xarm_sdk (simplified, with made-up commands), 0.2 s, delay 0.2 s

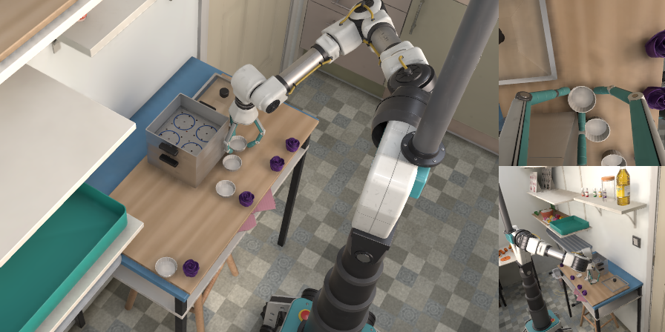R 461 -302 26, 6 -6 -100, -71 70 -9, 56, tips 0 -35 199, 30 17 199, -30 17 200. Base. Camera 53 949 1640, 17 -58 -79, -92 -38 8
arm.set_servo_cartesian([461.5, -302.2, 26.2, -174.8, 0.0, -134.3])
arm.set_gripper_position(273)
arm.move_thumb(0.0, -34.6, 199.3)
arm.move_index(29.8, 16.9, 199.5)
arm.move_middle(-30.0, 17.3, 199.6)
base.move(0.0, 0.0, 0.0)

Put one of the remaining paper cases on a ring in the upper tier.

arm.set_servo_cartesian([461.3, -302.2, 32.9, -174.8, 0.0, -134.3])
arm.set_gripper_position(244)
arm.move_thumb(0.0, -32.0, 199.3)
arm.move_index(26.8, 15.6, 199.5)
arm.move_middle(-26.6, 15.7, 199.7)
